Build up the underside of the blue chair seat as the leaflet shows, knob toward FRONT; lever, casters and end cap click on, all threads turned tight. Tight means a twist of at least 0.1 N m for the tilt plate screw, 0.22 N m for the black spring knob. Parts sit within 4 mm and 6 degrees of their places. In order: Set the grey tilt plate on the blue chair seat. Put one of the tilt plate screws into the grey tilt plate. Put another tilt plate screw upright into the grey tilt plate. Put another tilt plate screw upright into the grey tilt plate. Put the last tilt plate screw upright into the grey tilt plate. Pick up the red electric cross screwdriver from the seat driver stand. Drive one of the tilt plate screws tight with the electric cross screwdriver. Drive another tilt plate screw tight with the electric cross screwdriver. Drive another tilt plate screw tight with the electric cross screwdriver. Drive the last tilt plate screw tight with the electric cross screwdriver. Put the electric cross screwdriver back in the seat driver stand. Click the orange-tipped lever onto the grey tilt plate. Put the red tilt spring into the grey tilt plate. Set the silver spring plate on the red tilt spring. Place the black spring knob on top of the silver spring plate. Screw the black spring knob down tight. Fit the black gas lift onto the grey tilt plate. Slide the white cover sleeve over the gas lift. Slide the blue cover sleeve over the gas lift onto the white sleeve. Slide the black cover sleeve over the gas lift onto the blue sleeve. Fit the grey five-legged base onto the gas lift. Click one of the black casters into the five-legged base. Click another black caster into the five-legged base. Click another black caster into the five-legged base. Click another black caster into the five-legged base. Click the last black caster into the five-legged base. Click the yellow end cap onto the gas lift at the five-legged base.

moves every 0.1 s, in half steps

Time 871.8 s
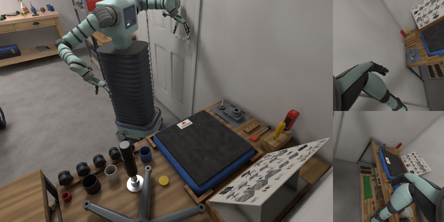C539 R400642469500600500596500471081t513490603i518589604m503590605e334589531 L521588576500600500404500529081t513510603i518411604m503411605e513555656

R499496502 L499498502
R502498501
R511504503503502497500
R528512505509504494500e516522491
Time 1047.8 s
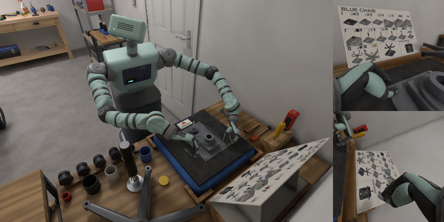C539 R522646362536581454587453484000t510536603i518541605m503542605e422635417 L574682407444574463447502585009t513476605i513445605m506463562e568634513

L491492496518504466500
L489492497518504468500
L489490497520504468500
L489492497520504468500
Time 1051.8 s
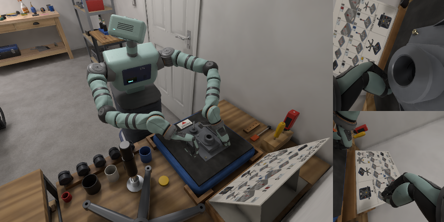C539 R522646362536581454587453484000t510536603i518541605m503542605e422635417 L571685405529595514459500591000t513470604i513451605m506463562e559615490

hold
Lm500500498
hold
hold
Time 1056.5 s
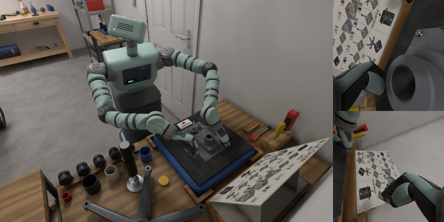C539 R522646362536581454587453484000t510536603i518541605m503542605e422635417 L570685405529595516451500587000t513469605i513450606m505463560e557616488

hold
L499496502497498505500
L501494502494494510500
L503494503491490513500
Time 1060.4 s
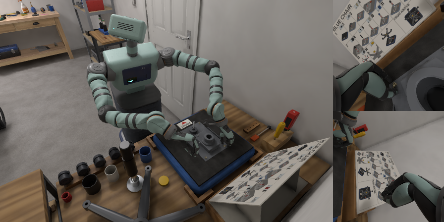C539 R522646362536581454587453484000t510536603i518541605m503542605e422635417 L572685406502600498429503571011t513477605i513444606m506463562e562616494

L491498498516494475500
L493500498515494477500
L493498498511494480500
L494498500507498488500
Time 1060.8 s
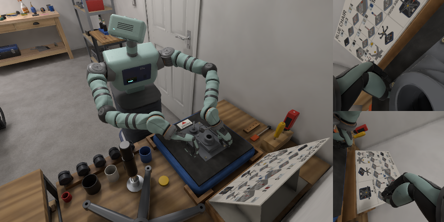C539 R522646361536581454587453484000t510536603i518541605m503542605e422635417 L572685405517598509427507568011t512477605i513444606m506463563e557617487

hold
hold
L501500502506504507500
L500500500511510511500
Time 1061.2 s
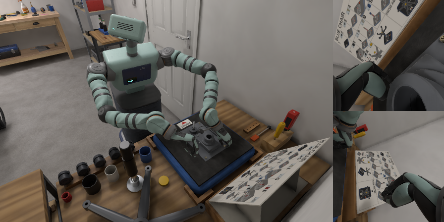C539 R522646362536581454587453484000t510536603i518541605m503542605e422635417 L571685405520597511428507569010t512476605i513444606m506463563e556617486

L500498500508508508500
L501498502
L499498502i500501499
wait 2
Lt500501499
Lt500497500i500502501
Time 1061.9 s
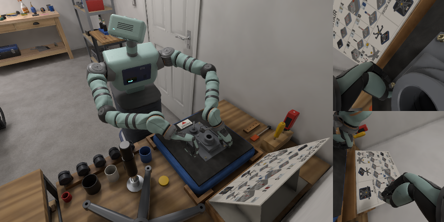C539 R522646362536581454587453484000t510536603i518541605m503542605e422635417 L572686405515598516431499572010t513476605i513445605m506463563e556617486

Lt500495500i500504500
Lt500496500i500505500
Lt500495500i501506500
Lt500495500i500501500
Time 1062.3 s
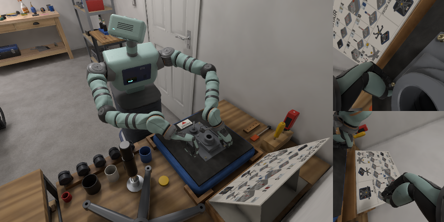C539 R522646362536581454587453484000t510536603i518541605m503542605e422635417 L572686405515598515431500572004t513472604i513449606m506463563e556617486

hold
Lt500495500
Lt501498499i501505499
Li501506499m500500498
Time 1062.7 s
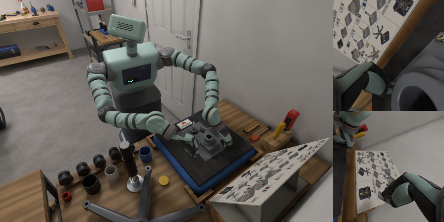C539 R522646362536581454587453484000t510536603i518541605m503542605e422635417 L571686405515598515431500572001t512469605i513448606m506463563e556617486

Lt501498499m500500497
hold
hold
L499496502m500500499
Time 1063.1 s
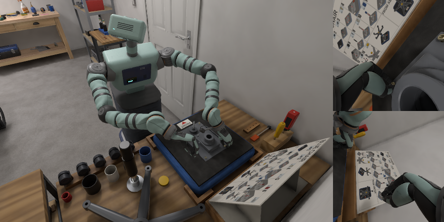C539 R522646362536581454587453484000t510536603i518541605m503542605e422635417 L572686405516598515431500572000t513469604i513449606m506463560e556617486

hold
hold
hold
Lt500499499i500503499
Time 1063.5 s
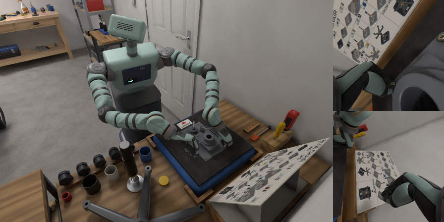C539 R522646362536581454587453484000t510536603i518541605m503542605e422635417 L572686405515598515431500572000t513469604i513450606m506463559e556617486

L497498503t500499500i500501500
L495498503t500501500i500499500
Lt500501500i500498500
Lt500502500i500497500
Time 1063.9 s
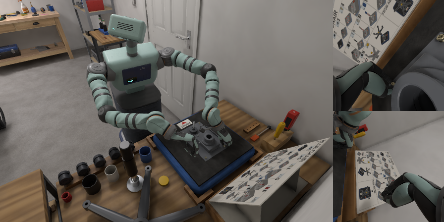C539 R522646362536581454587453484000t510536603i518541605m503542605e422635417 L571686405516598515431500572002t513470604i513449606m506463559e556617486

Lt500503500i500497500
Lt500505500i499494500m500500501
Lm500500502
hold
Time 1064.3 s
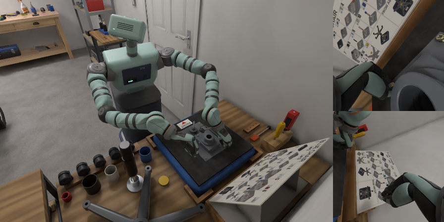C539 R522646362536581454587453484000t510536603i518541605m503542605e422635417 L571686405515598515431500572008t512474604i512444606m506463560e556617486

Li500500499
Lt500502500m500500501
Li500501500
hold
Li500501500
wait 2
L498496501
L498494499
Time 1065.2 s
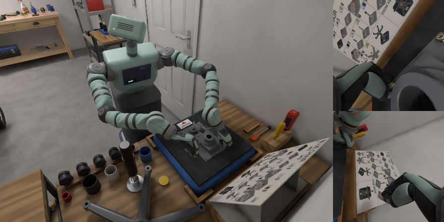C539 R522646362536581454587453484000t510536603i518541605m503542605e422635417 L571686405515598516431500572010t512476604i513445605m506463562e555617486

L498494501498500501500
hold
hold
Lt500498500i500502500
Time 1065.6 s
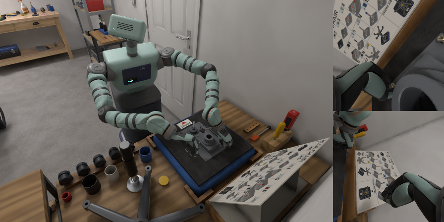C539 R522646362536581454587453484000t510536603i518541605m503542605e422635417 L571685405515598515431500572010t512476604i513445605m506463562e556617486

Lt500496500i500504500
hold
Lt500496500i500504500
Lt500496500i500504500
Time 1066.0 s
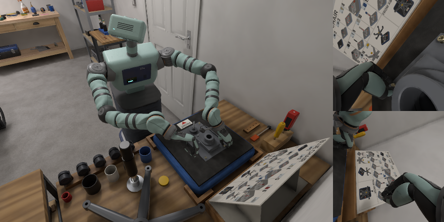C539 R522646362536581454587453484000t510536603i518541605m503542605e422635417 L571686405515598515431500572004t512473604i513449605m506463562e556617486

Li500504500
hold
hold
Lm500501498
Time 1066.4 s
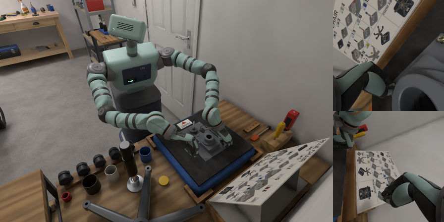C539 R522646362536581454587453484000t510536603i518541605m503542605e422635417 L571685405515598515431500572002t512471605i513451606m506463562e556617486

Lt501496499i501504499
Lm500500498
hold
hold
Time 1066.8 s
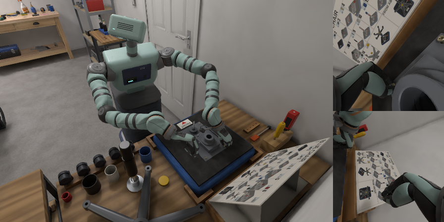C539 R522646362536581454587453484000t510536603i518541605m503542605e422635417 L571685405515598515431500572001t513471604i514452606m506463560e556617486

L499496502497498503500
L499494504493496506500
L502494506490494509500
L503494505485492514500
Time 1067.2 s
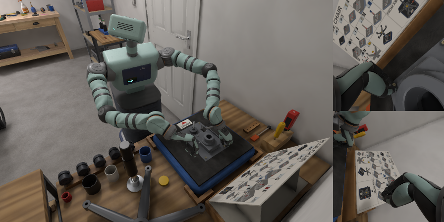C539 R522646362536581454587453484000t510536603i518541605m503542605e422635417 L572685405509599509428500569000t513471604i514452606m506463560e557617488

L502494506482490517500
L502492508480488518500
L504494507477488521500
L504494507475488521500
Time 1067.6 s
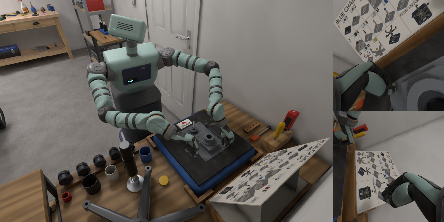C539 R522646362536581454587453484000t510536603i518541605m503542605e422635417 L572684405494600492422500562000t513470604i514452606m506463560e562617494

L502496508474486519500
L502496508476486519500
L503496510476488517500
L500496508475488515500
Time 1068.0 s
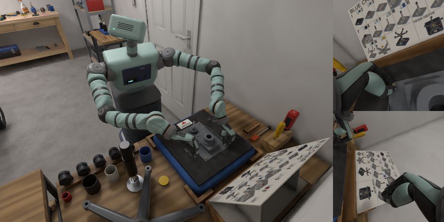C539 R522646362536581454587453484000t510536603i518541605m503542605e422635417 L573684406484595475417500555000t513470604i514452606m506463560e566619502

L500498506477490514500
L502498506482492511500
L499498504489496507500
hold
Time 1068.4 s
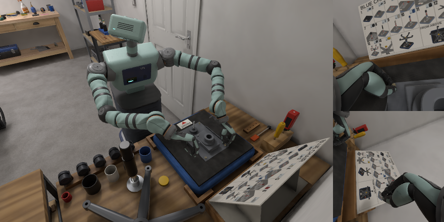C539 R522646362536581454587453484000t510536603i518541605m503542605e422635417 L573684406477589461413500550000t513470604i514452606m506463560e568621507

hold
L499498504495496503500
L500498506488492508500
L500498508482490509500e504514514
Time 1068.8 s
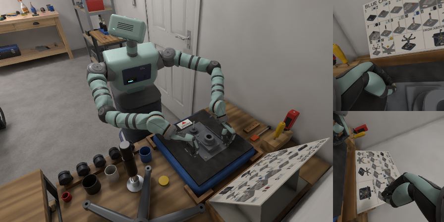C539 R522646362536581454587453484000t510536603i518541605m503542605e422635417 L573684407476586454411500546000t513470604i514452606m506463560e568623509

L498498509476490511500e505518517
L498500509474488511500
L498500507476488513500
L500500506480490510500
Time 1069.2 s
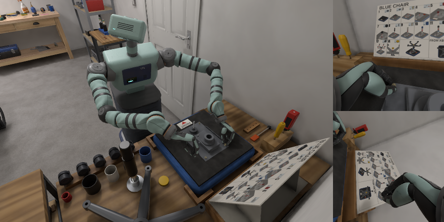C539 R522646362536581454587453484000t510536603i518541605m503542605e422635417 L574684408474574438408499538000t513470604i514452606m506463560e569627514

L500500506483492507500
L497498503488496503500
hold
L496496501500500500500
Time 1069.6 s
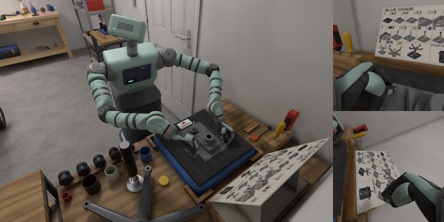C539 R522646362536581454587453484000t510536603i518541605m503542605e422635417 L574685408474569432407500536000t513470604i514452606m506463560e569631517

hold
L499496502
hold
L499496502498500501500
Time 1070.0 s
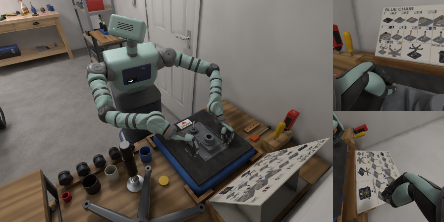C539 R522646362536581454587453484000t510536603i518541605m503542605e422635417 L574685408474569432407500536000t513470604i514452606m506463560e569631517

L499498502492500502500
L499500502487500506500
L499500502485500506500
L501498502486500504500
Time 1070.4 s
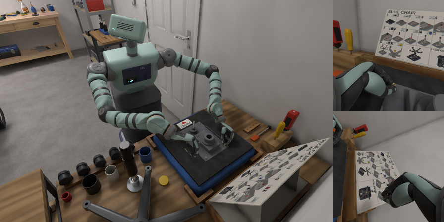C539 R522646362536581454587453484000t510536603i518541605m503542605e422635417 L574685408471561426407500536000t513470604i514452606m506463560e569635519

L501498502492500502500
hold
L496496501
hold
